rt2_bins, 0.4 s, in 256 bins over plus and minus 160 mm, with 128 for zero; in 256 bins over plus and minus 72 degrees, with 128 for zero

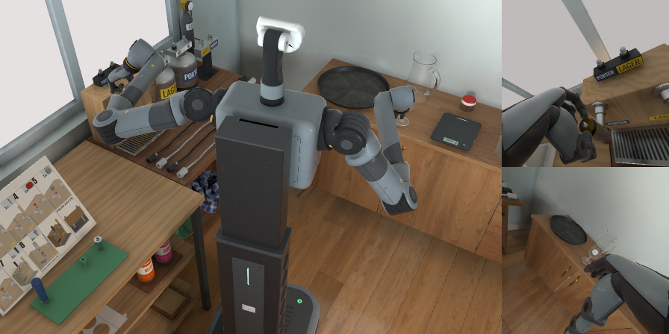R 512 -324 212, 0 0 -100, 100 0 0, 96, tips 17 -13 122, 29 106 123, 6 107 125, -18 107 121. L 299 656 279, 0 0 -100, 21 -98 0, 12, tips 17 -24 107, 25 -63 108, 6 -44 74, -13 -40 66. Base. Camera -1064 -321 1395, 69 24 -68, 32 -95 -1

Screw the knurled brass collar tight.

0 128 128 128 128 128 128 0 128 128 128 128 128 128 128 128 128 128 128 128 130 129 125 128 128 78 235 128 128 128 128 129 128 128 128 125 128 128 125 128 128 128
